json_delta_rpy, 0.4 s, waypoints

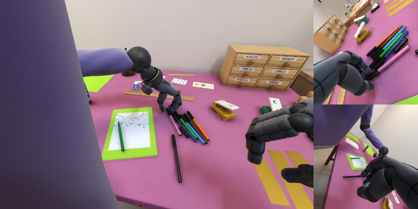R 378 64 911, -6 20 -98, -24 95 21, 23, tips 16 21 105, 26 60 107, 7 60 107. L 444 365 767, -4 3 -100, -95 30 4, 16, tips 17 -24 106, 26 -56 107, 7 -56 107. Camera 204 74 1068, 44 67 -60, 83 -55 0

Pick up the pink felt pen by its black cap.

{"right": {"thumb": {"thumb_x": 0.0, "thumb_y": -0.2, "thumb_z": 0.0}, "index": {"index_x": 0.0, "index_y": 0.4, "index_z": -0.5}, "middle": {"middle_x": 0.0, "middle_y": 0.4, "middle_z": -0.5}}, "left": {"position": {"x": -1.5, "y": -3.2, "z": -3.1}, "thumb": {"thumb_x": -0.3, "thumb_y": 0.3, "thumb_z": -0.1}, "index": {"index_x": 0.0, "index_y": 0.3, "index_z": -0.8}, "middle": {"middle_x": 0.0, "middle_y": 0.3, "middle_z": -0.8}}}
